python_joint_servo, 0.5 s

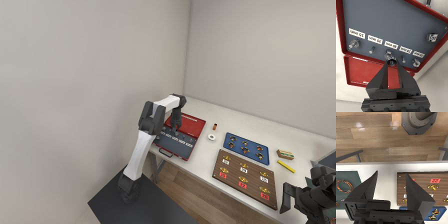R joints 0 26 94 59 91 1, 397 -302 76, 1 -1 -100, 1 100 -1, 75. L joints -7 45 61 66 93 25, 507 345 80, 11 6 -99, -53 85 0, 24. Camera 22 51 713, 62 46 -64, 60 -80 0
right.servo_j([-0.001, 0.454, 1.648, 1.026, 1.584, 0.011])
right.gripper.move(0.075)
left.servo_j([-0.124, 0.793, 1.072, 1.161, 1.620, 0.434])
left.gripper.move(0.024)

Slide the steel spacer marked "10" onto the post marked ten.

left.servo_j([-0.211, 0.871, 0.957, 1.185, 1.604, 0.256])
left.gripper.move(0.022)
